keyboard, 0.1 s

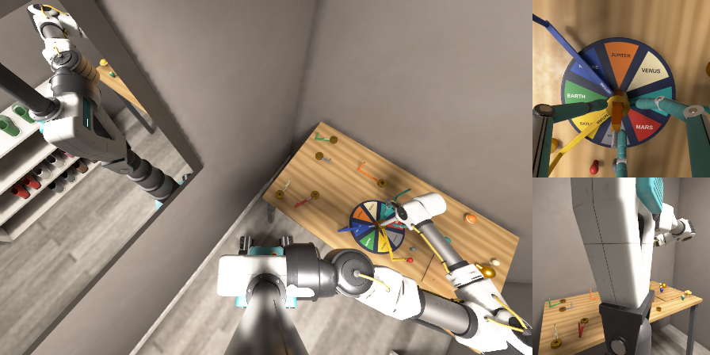R 551 1049 193, 0 100 0, 90 0 44, 51, tips 0 -30 199, 27 17 199, -28 18 199. Base. Camera 1926, -1 93 36, 100 1 0

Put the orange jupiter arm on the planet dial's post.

> d7 r11 w22 z5 index 1 0 0
